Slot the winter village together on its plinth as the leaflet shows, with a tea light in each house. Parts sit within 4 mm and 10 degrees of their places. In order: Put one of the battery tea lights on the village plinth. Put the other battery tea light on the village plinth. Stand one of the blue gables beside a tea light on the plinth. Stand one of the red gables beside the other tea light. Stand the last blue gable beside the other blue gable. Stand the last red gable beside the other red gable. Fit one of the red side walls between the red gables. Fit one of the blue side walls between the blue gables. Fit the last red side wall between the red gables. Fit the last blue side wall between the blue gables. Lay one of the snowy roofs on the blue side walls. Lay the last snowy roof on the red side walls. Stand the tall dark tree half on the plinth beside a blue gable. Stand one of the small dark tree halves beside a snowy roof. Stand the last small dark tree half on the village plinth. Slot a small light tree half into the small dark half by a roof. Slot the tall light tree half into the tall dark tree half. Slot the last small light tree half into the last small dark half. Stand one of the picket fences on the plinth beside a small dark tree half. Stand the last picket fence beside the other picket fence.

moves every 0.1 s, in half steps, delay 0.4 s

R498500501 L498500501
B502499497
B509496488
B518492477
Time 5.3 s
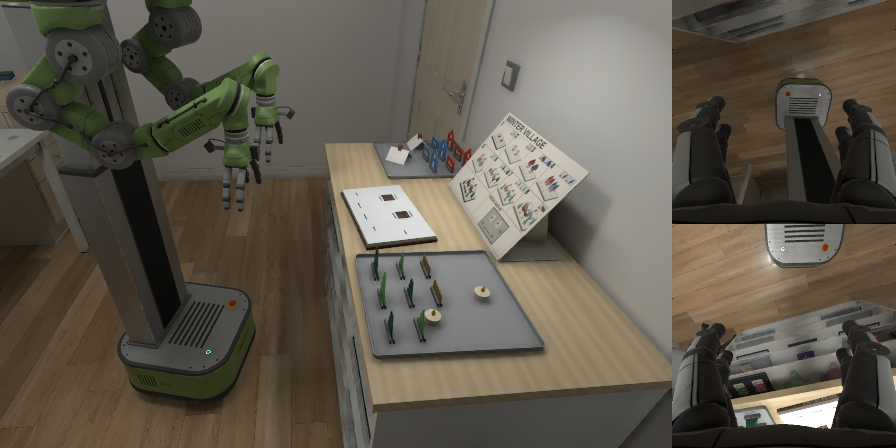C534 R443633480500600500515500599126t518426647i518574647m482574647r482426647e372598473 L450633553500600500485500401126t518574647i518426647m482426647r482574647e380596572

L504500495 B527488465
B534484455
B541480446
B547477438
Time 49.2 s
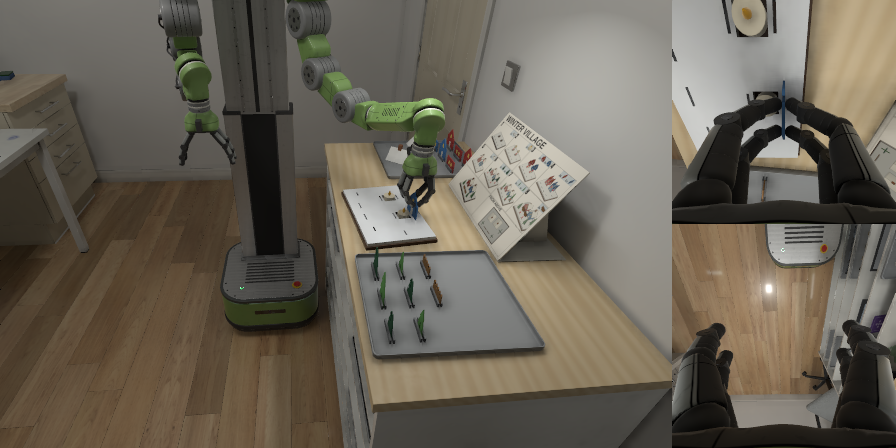C534 R408628521500600500599500512126t518426647i518574647m482574647r482426647e382593588 L564647499499600500598501519004t519509646i518489646m482491646r482510645e516596558

hold
hold
L498496504
L498482504
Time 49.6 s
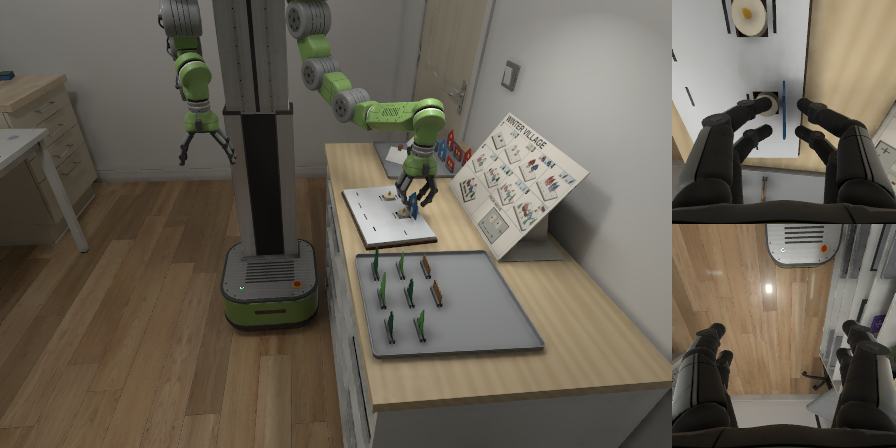C534 R408628521500600500599500512126t518426647i518574647m482574647r482426647e382593588 L564647499499600500598501519028t519522647i518478647m482478647r482522646e516596558

L498462501
L501440509
L506424527
L518436553500502500500
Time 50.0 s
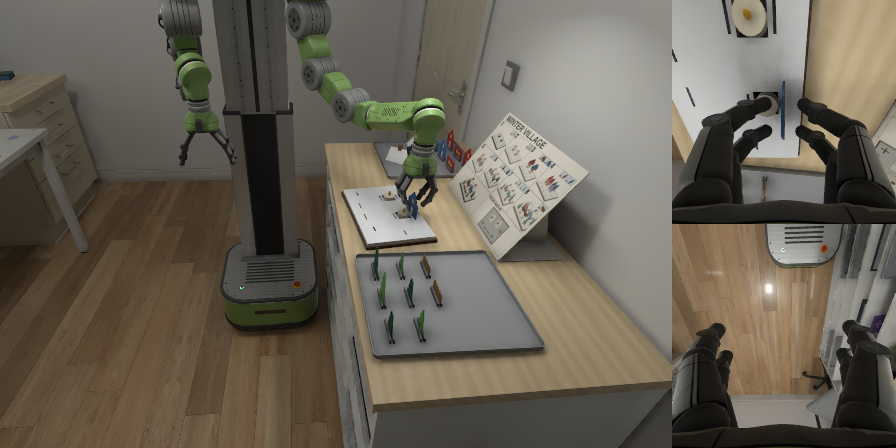C534 R408628521500600500599500512126t518426647i518574647m482574647r482426647e382593588 L564647499499600500598501519028t519522647i518478647m482478646r482523647e516596558

L531466580
L542490597502502499500
L547500601502502499500
L550502599
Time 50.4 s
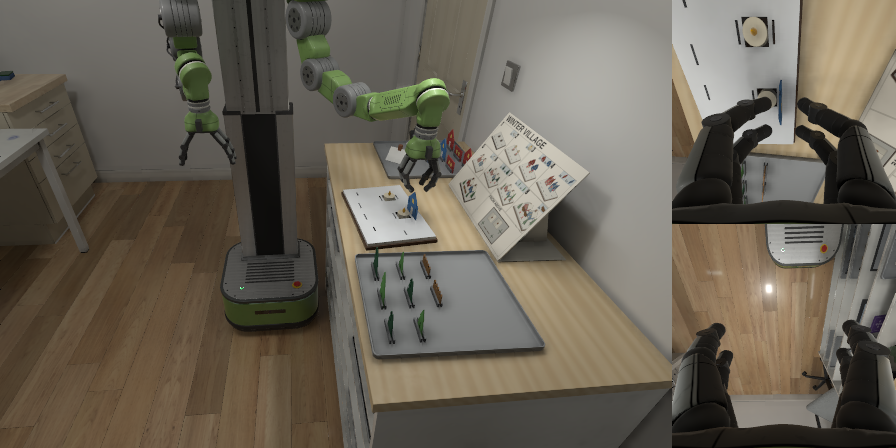C534 R408628521500600500599500512126t518426647i518574647m482574647r482426647e382593588 L565633503499600499598501519028t519522647i518478647m482478646r482523647e517592559

L552502597500502500500
L554500594502504499500
L556500592
L558500591502502499500
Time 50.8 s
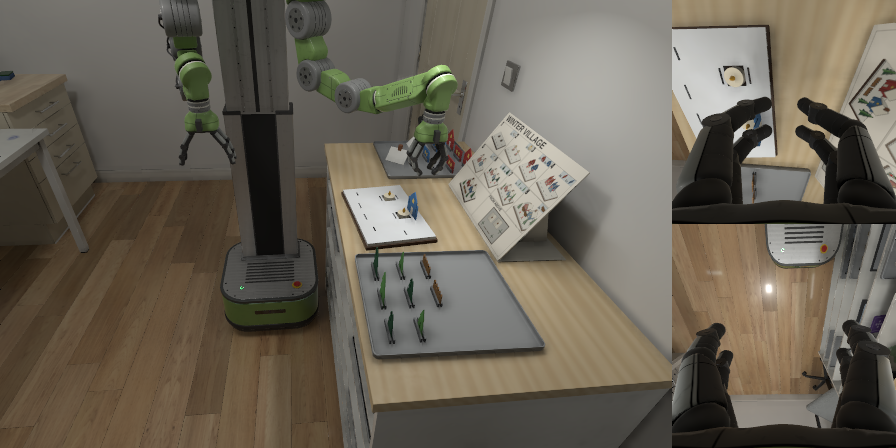C534 R408628521500600500599500512126t518426647i518574647m482574647r482426647e382593588 L575631523500600499599500517028t519522647i518478647m482478646r482523647e518592569

L561502589500502500500
L564500587
L565498584502502499500
L569500584
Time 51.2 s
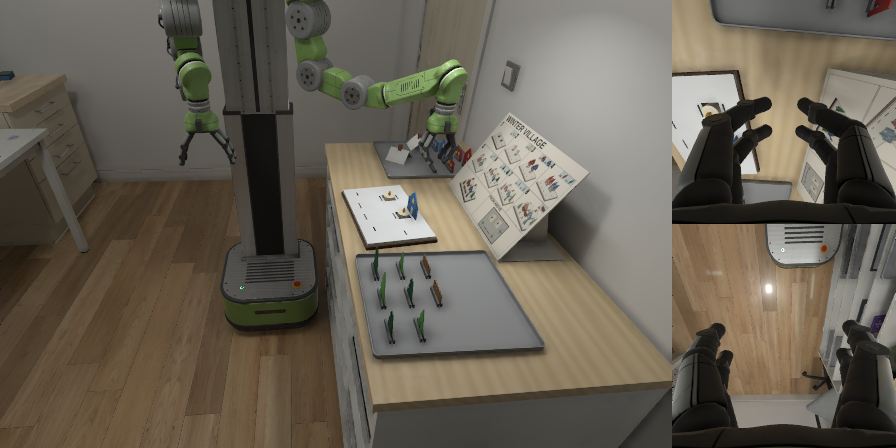C534 R408628521500600500599500512126t518426647i518574647m482574647r482426647e383593588 L588632543500600499599500515028t519522647i518478647m482478646r482523647e522592578

L571500583501502497500
L573500579501502497500
L574500576501502497500
L572500570501502497500
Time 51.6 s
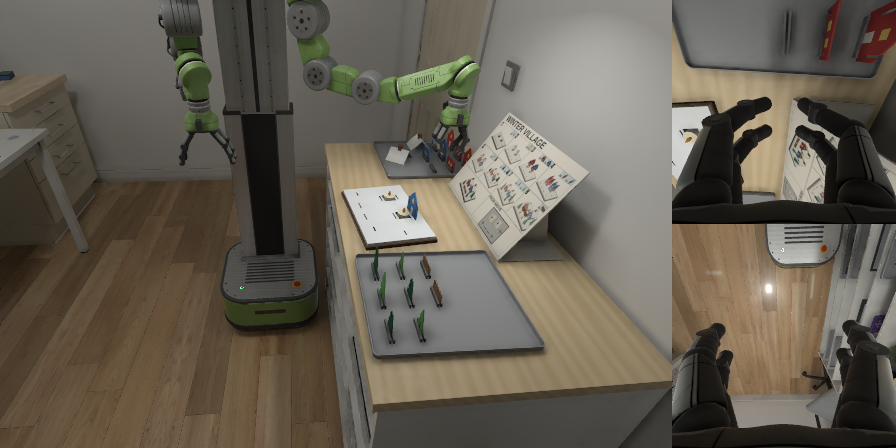C534 R408628521500600500599500512126t518426647i518574647m482574647r482426647e383593588 L602633562499600500599501514028t519522647i518478647m482478646r482523647e530589584

L563500559501502497500
L550504544
L533510528
L518510517
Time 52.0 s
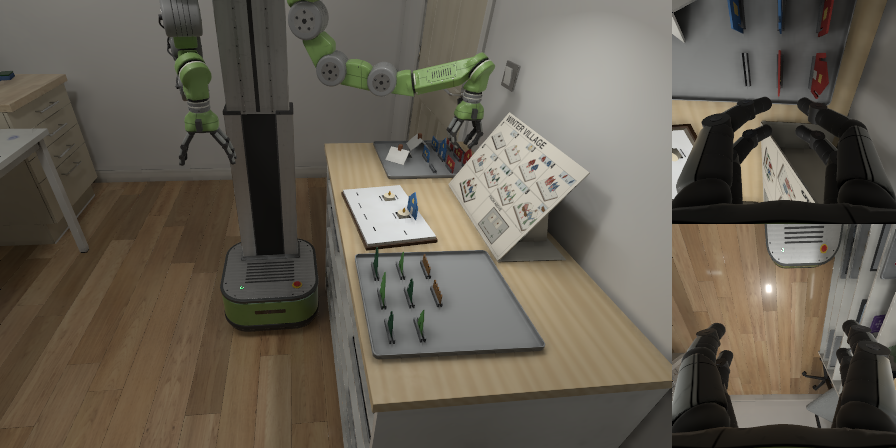C534 R408628521500600500599500512126t518426647i518574647m482574647r482426647e383593588 L619633578499600500599501512028t519522647i518478647m482478646r482523647e542584591

L506504506
L500498500499502498500
hold
L496498501500500500500
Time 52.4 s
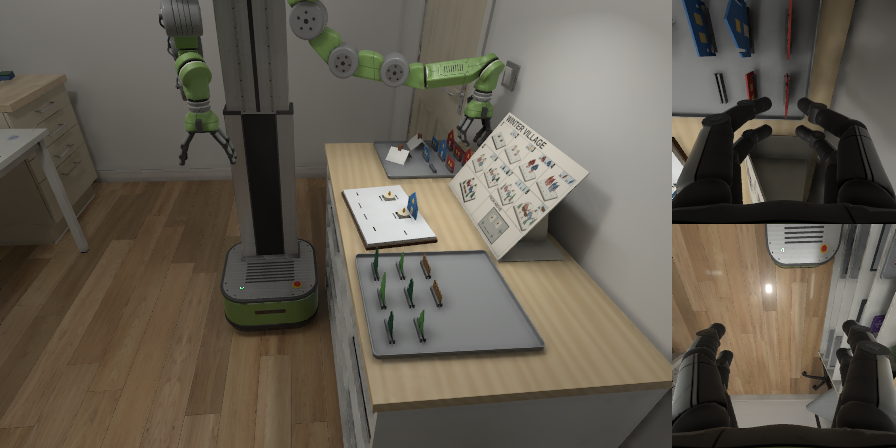C534 R408628521500600500599500512126t518426647i518574647m482574647r482426647e383593588 L629635587500600500599500511028t519522647i518478647m482478646r482523647e552577595

L498508501t500494500i500505500m500504500r500495500
L498526501
L498540501i500505500m500504500r500495500
L498546501t500494500i500505500m500505500r500495500
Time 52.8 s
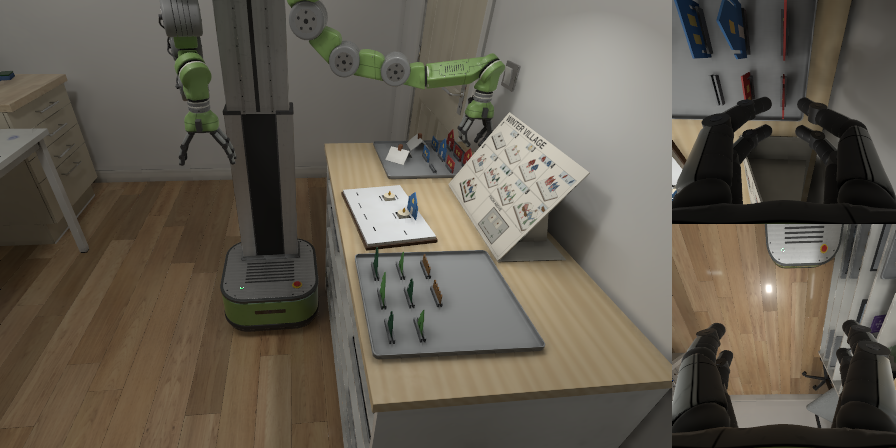C534 R408628521500600500599500512126t518426647i518574647m482574647r482426647e383593588 L630635587500600500599500510028t519522647i518478647m482478646r482523647e553576595

L498542501t500495500i500505500r500495500
L496532501t500495500i500505500m500504500r500495500
L497518502t500494500i500505500m500505500r500495500
Lt500495500i500505500r500495500
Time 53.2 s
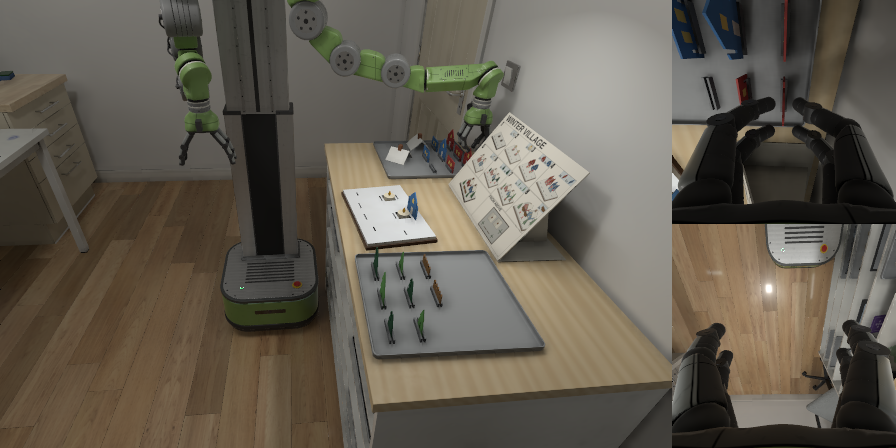C534 R408628521500600500599500512126t518426647i518574647m482574647r482426647e383593588 L630642587500600500599500511018t519516647i518483647m482482646r482518647e553578595

Lt500495500i500505500m500505500r500495500
Lt500496500i500506500m500505500r500495500
Lt500499500i500501500m500505500r500495500
Lm500505500r500495500
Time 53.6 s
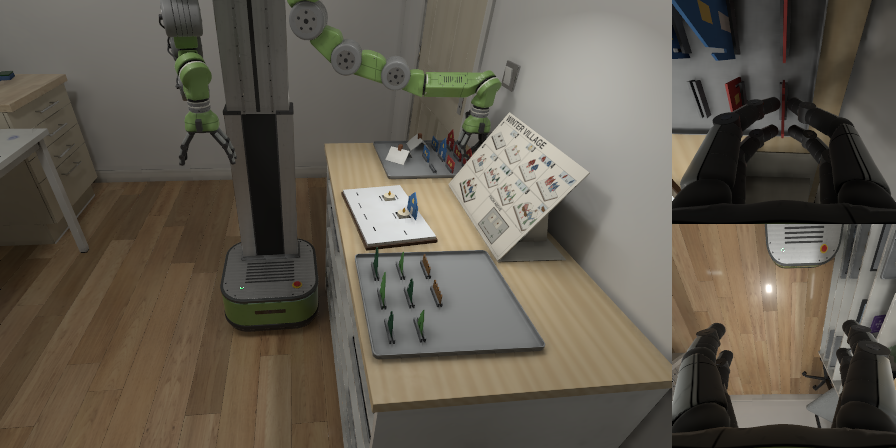C534 R408628521500600500599500512126t518426647i518574647m482574647r482426647e383593588 L630649587500600500599500511005t519509647i518488647m482487646r482512647e553579595

Lt500493497i500509496m500506497r500493497
Lt500484492i500523488m500519490r500480489
Lt500476486i500535479m500531480r500469479
L497492502t500474484i500537475m500534477r500466476
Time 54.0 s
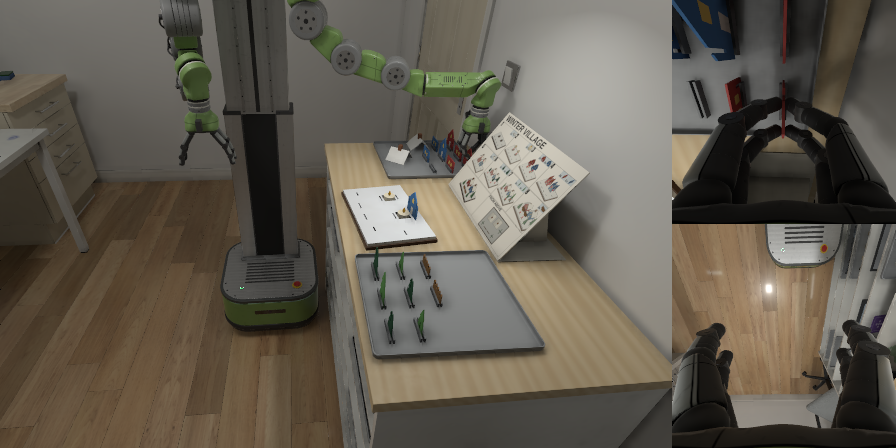C534 R408628521500600500599500512126t518426647i518574647m482574647r482426647e383593588 L630648587500600500599500511001t519507648i518491648m482491647r482508647e553579595

L497480502500502500500r500467477
L493464497i500536476m500533478r500468478
L487448492
L470442479500498500500
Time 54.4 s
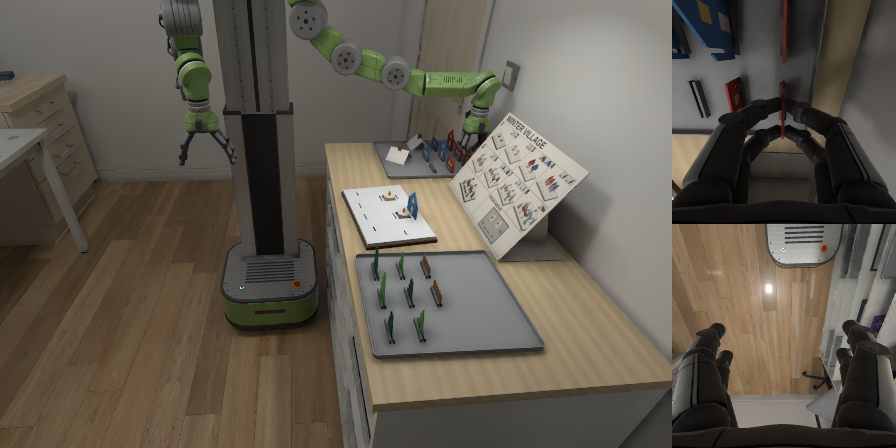C534 R408628521500600500599500512126t518426647i518574647m482574647r482426647e383593588 L630649587500600500599500511000t519505646i518492647m482493646r482505646e553579595

L445444457500496500500
L425458441
L416476431500498500500
L412492428501496502500
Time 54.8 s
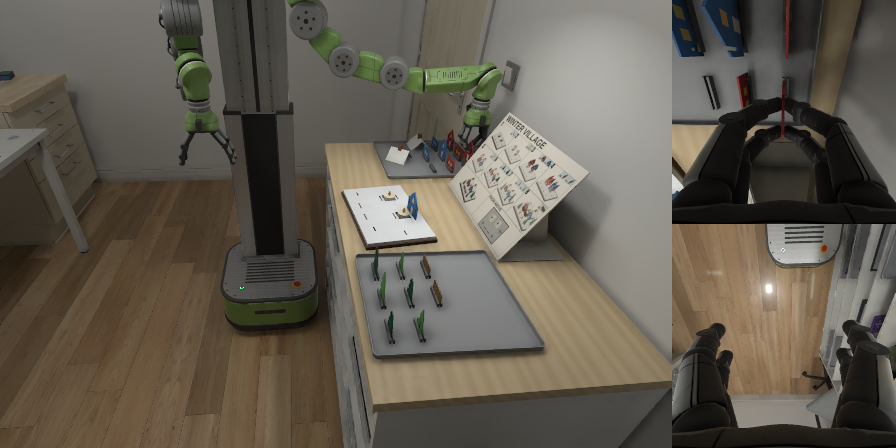C534 R408628521500600500599500512126t518426647i518574647m482574647r482426647e383593588 L629642586500600500600500510000t519505646i518493647m482493646r482505646e552579594

L411502427499496503500
L411506427499496503500
Re500502500 L412508428501496502500e440518477
L412508428501496502500
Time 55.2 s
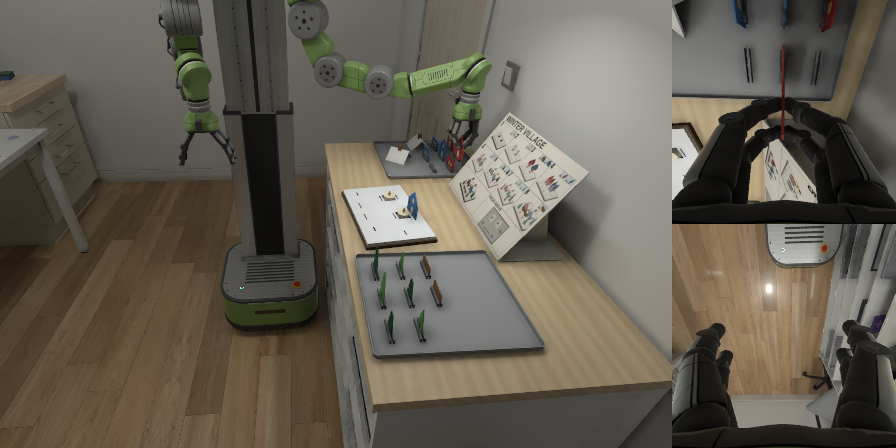C534 R408628521500600500599500512126t518426647i518574647m482574647r482426647e383593588 L613633572502600500599498512000t519505646i518492647m482493646r482505646e540586590

L412508428499496503500
L412508428498496501500
L412508428498496501500
L412508428499496503500
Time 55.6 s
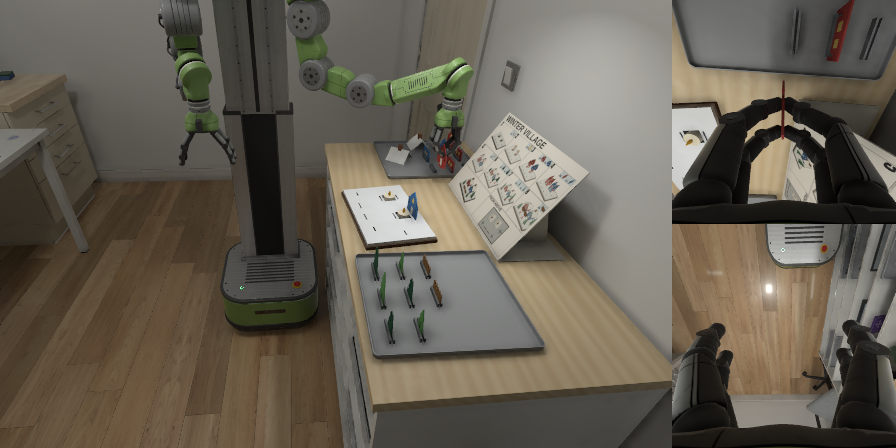C534 R408628521500600500599500512126t518426647i518574647m482574647r482426647e383593588 L594634557502600501599498516000t519505646i518493647m482493646r482505646e526592585

L412508428501496502500
L420510433500496500500
L431514442
L445520457498498501500
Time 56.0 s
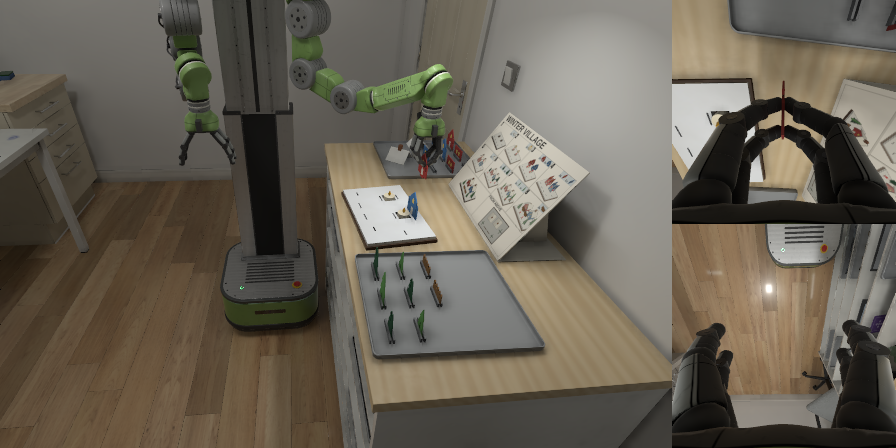C534 R408628521500600500599500512126t518426647i518574647m482574647r482426647e383593588 L575636541501600500598498519000t519505646i518493647m482493646r482505646e514597581

L465524475
L482518488
L493508497
hold
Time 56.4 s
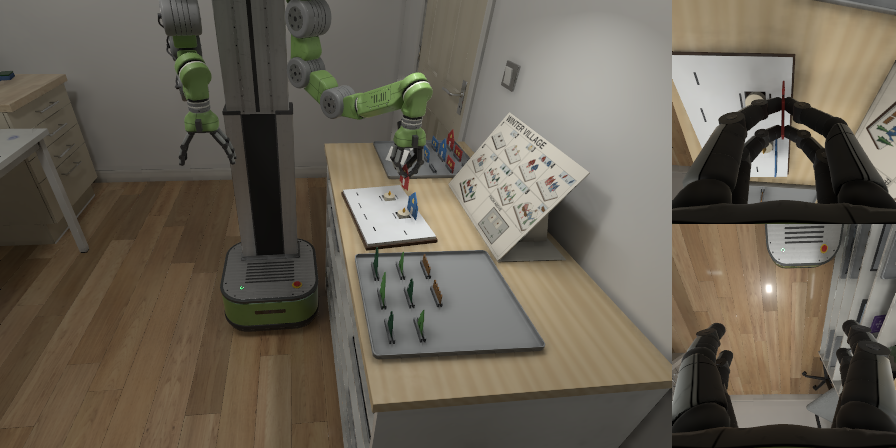C534 R408628521500600500599500512126t518426647i518574647m482574647r482426647e383593588 L559639527502600501598498521000t519505646i518493647m482493646r482505646e506600578

hold
hold
L498506501499502503500
L498512501501502504500
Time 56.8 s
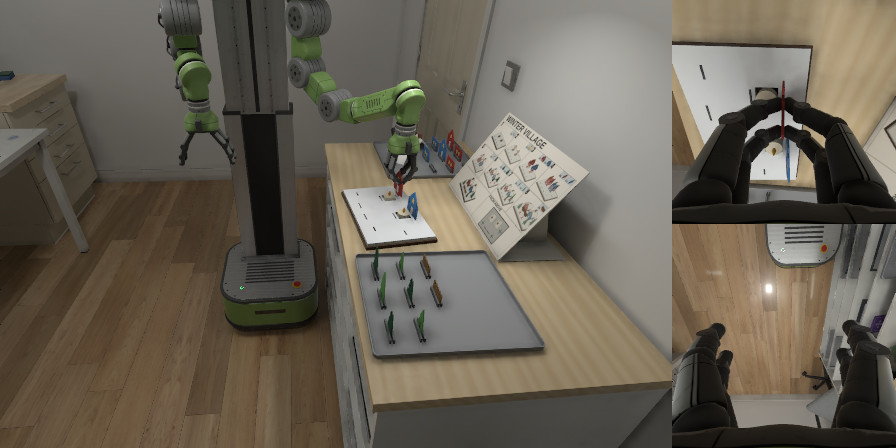C534 R408628521500600500599500512126t518426647i518574647m482574647r482426647e383593588 L556642524501600501598498522000t519505646i518493647m482493646r482505646e504603577

L499514503
L498512501
L498512501
L498510501
hold
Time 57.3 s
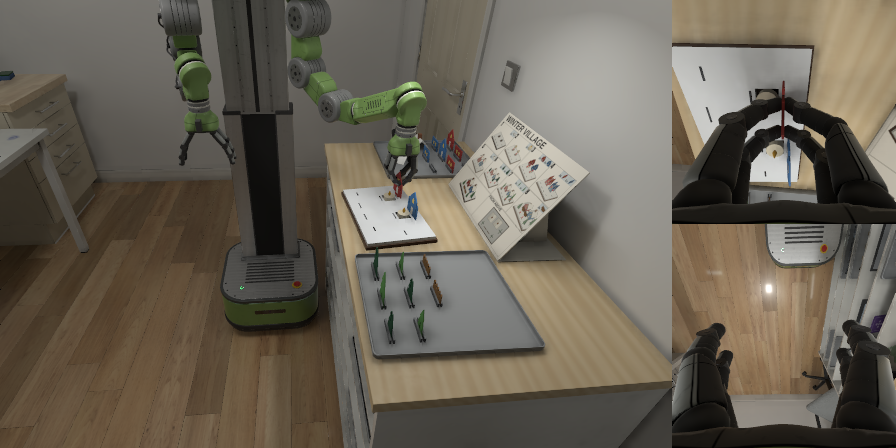C534 R408628521500600500599500512126t518426647i518574647m482574647r482426647e383593588 L556644524500600501598500521000t519505646i518493647m482493646r482505646e504603577

L498500501500500500500
hold
hold
hold
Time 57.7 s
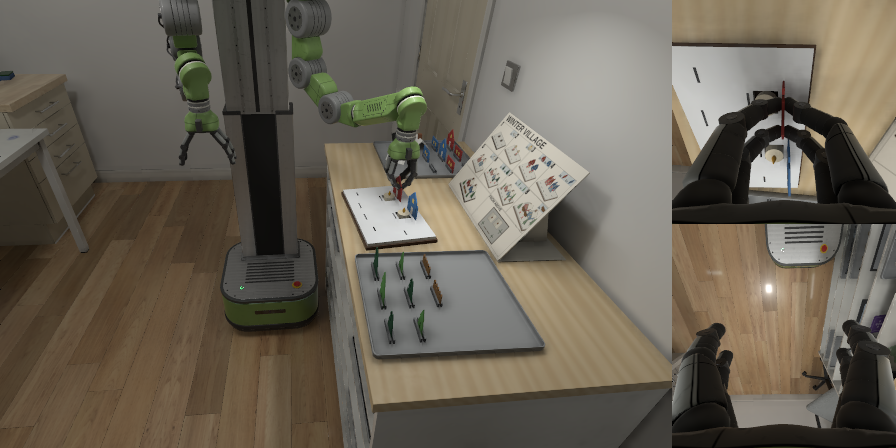C534 R408628521500600500599500512126t518426647i518574647m482574647r482426647e383593588 L556647524499600501598501521000t519505646i518493647m482493646r482505646e504605577

hold
hold
hold
hold
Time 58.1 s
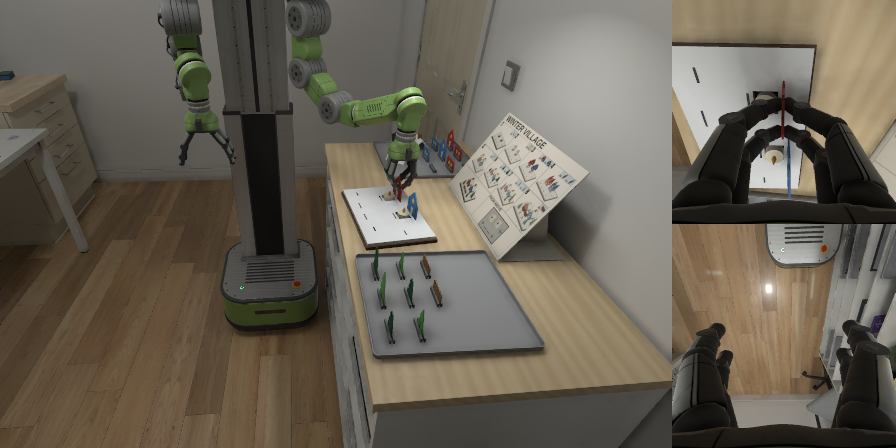C534 R408628521500600500599500512126t518426647i518574647m482574647r482426647e383593588 L556647524499600501598501521000t519505646i518492647m482493646r482505646e504605577

hold
hold
Lt500487493i500520490m500518491r500482491
Lt500501500i500501500m500501500r500499500
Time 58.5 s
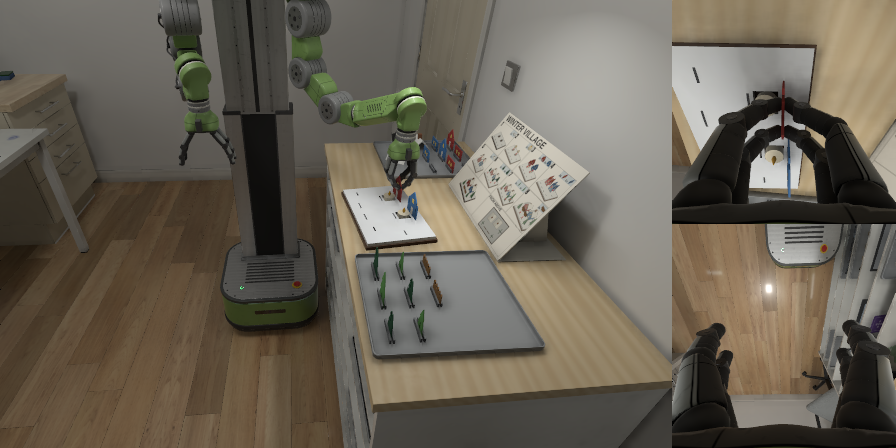C534 R408628521500600500599500512126t518426647i518574647m482574647r482426647e383593588 L556647524499600501598501521000t519505646i518493647m482493646r482505646e504605577

Li500499500m500499500r500501500
Lt500501500i500499500m500499500r500501500
Lt500501499i500498499m500498499r500501499
Lt500502499i500498499m500498499r500502499
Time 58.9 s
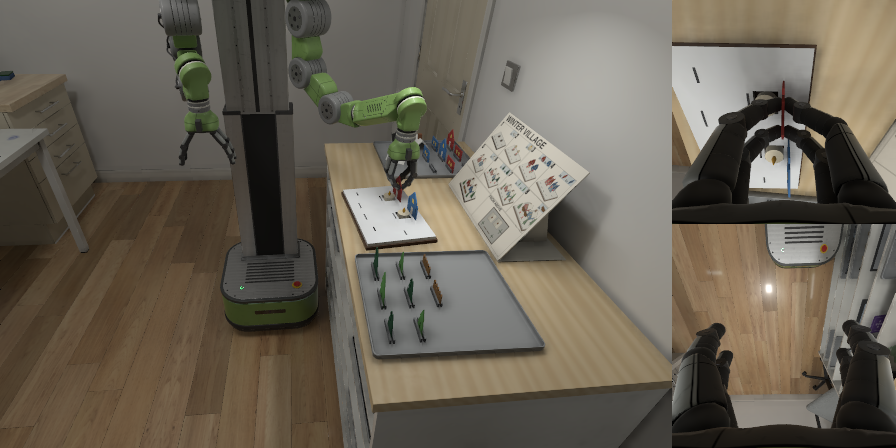C534 R408628521500600500599500512126t518426647i518574647m482574647r482426647e383593588 L556647524499600501598501521000t519505646i518492647m482493646r482505646e504605577

Lt500510500i500492500m500491500r500509500
Lt500515500i500487500m500485501r500515500
Lt500512500i500489500m500488501r500513501
Li500494500m500494501
